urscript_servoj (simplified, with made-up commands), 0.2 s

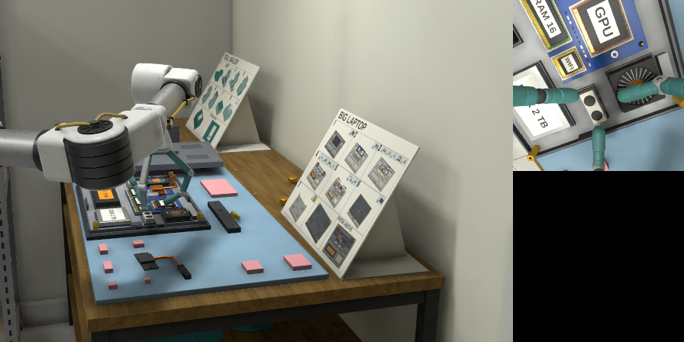R joints 107 48 -81 108 -84 99 -64, 522 -142 35, -2 3 -100, 57 -82 -4, 48, tips 0 -30 168, 26 15 168, -26 15 168. Torso joints 162. Base. Camera 255 -1649 553, 31 91 -27, 95 -32 1
servoj([1.8693, 0.8438, -1.4057, 1.8818, -1.4635, 1.7247, -1.1234])
rq_move(186)
set_thumb([0.000, -0.030, 0.168])
set_index([0.026, 0.015, 0.168])
set_middle([-0.026, 0.015, 0.168])
set_torso([0.162])
set_base([0.000, 0.000, 0.0000])

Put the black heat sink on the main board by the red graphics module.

servoj([1.8552, 1.0179, -1.3855, 1.9374, -1.4539, 1.7379, -1.0659])
rq_move(185)
set_thumb([0.000, -0.031, 0.168])
